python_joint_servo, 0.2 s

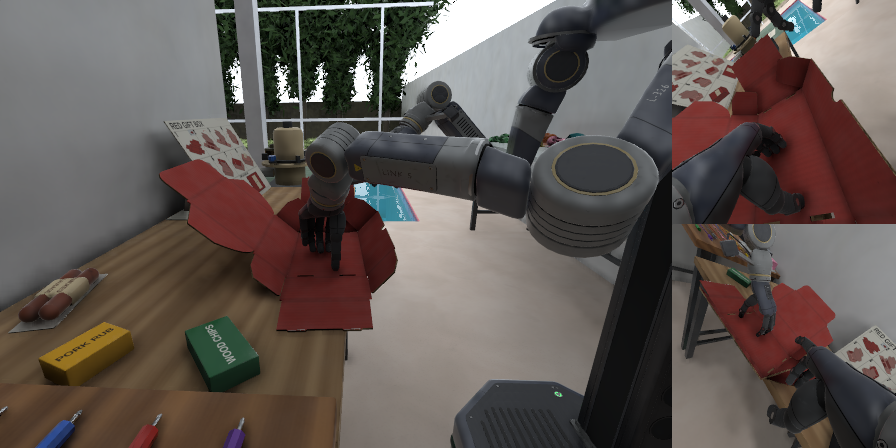R joints 16 18 -10 119 26 -97 -21, 455 -161 898, 11 6 -99, 87 48 12, 74, tips 17 19 124, 27 143 97, 4 74 125, -12 74 122, -28 77 110. L joints 22 58 -66 61 76 -66 -48, 577 50 798, 0 2 -100, -30 95 1, 70, tips 15 -4 125, 21 -90 125, 4 -88 125, -12 -90 122, -28 -92 108. Torso joints 527. Base. Camera 522 658 1064, 7 -95 -32, -100 -7 -1
right.servo_j([0.278, 0.316, -0.180, 2.085, 0.459, -1.693, -0.374])
right.gripper.move(0.074)
right.move_thumb(0.017, 0.019, 0.124)
right.move_index(0.027, 0.143, 0.097)
right.move_middle(0.004, 0.074, 0.125)
right.move_ring(-0.012, 0.074, 0.122)
right.move_little(-0.028, 0.077, 0.110)
left.servo_j([0.391, 1.013, -1.144, 1.057, 1.328, -1.155, -0.833])
left.gripper.move(0.070)
left.move_thumb(0.015, -0.004, 0.125)
left.move_index(0.021, -0.090, 0.125)
left.move_middle(0.004, -0.088, 0.125)
left.move_ring(-0.012, -0.090, 0.122)
left.move_little(-0.028, -0.092, 0.108)
torso.move(0.527)
base.move(0.000, 0.000, 0.000)

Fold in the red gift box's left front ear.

right.servo_j([0.258, 0.401, -0.216, 2.037, 0.457, -1.726, -0.319])
right.move_index(0.026, 0.144, 0.096)
right.move_ring(-0.012, 0.075, 0.122)
left.servo_j([0.379, 1.014, -1.154, 1.041, 1.324, -1.163, -0.830])
left.gripper.move(0.073)
left.move_thumb(0.015, -0.005, 0.125)
left.move_index(0.021, -0.089, 0.125)
left.move_middle(0.005, -0.096, 0.127)
left.move_little(-0.027, -0.092, 0.108)
